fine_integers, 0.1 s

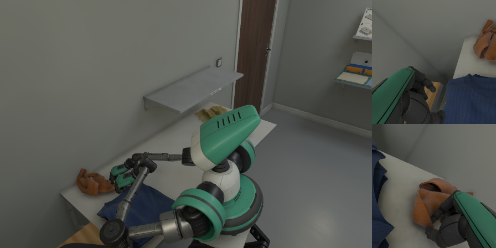R 714 -46 18, 21 19 -96, 70 65 28, 1, tips 15 34 124, 16 57 126, 6 44 74, -10 40 66, -21 39 60. L 476 121 221, 14 9 -99, -85 -49 -17, 25, tips 14 -19 124, 15 -74 125, 6 -43 74, -10 -40 66, -21 -39 59. Base. Camera -234 781 1170, 40 -75 -53, -88 -47 -2
71425,-4642,1834,12001,27524,3989,146,1525,3388,12391,1585,5682,12594,640,4387,7436,-980,4000,6616,-2098,3866,6008,47553,12122,22070,-25923,14927,-1212,2480,1448,-1895,12429,1493,-7422,12527,603,-4329,7419,-967,-4039,6585,-2137,-3907,5944,0,0,0

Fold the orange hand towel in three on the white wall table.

71430,-4558,1098,12017,27552,3959,0,1526,3689,12443,1689,5078,12540,636,4390,7449,-987,4013,6557,-2070,3858,6007,47684,12130,22006,-25931,14933,-1194,2461,1462,-1895,12431,1479,-7422,12523,596,-4322,7421,-973,-4059,6644,-2150,-3889,5995,9,-7,-1
